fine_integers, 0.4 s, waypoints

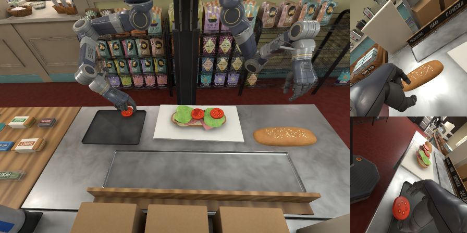R 367 -307 41, 0 0 -100, 13 99 0, 70, tips 15 5 124, 24 89 126, 6 89 126, -10 40 66, -21 39 59. L 403 425 156, 0 0 -100, -100 -9 0, 18, tips 15 -24 124, 15 -69 125, 6 -43 74, -10 -40 66, -21 -39 60. Base. Camera 941 6 617, -67 -7 -74, -5 100 -5
36692,-30653,4052,-2030,-31323,-74,6976,1519,458,12405,2411,8939,12565,646,8929,12560,-961,3985,6607,-2131,3919,5940,40283,42504,15596,23126,-21199,32,1752,1480,-2382,12404,1515,-6940,12507,621,-4329,7401,-981,-4049,6567,-2142,-3877,5951,0,0,0

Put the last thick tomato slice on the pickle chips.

36461,-30656,2100,-923,-31334,-284,7007,1527,430,12402,2416,8933,12569,640,8869,12517,-967,3993,6680,-2147,3897,6014,40269,42485,15607,23122,-21194,47,1696,1485,-2392,12405,1474,-6971,12500,611,-4345,7430,-984,-4042,6544,-2094,-3894,5971,-5,-9,3
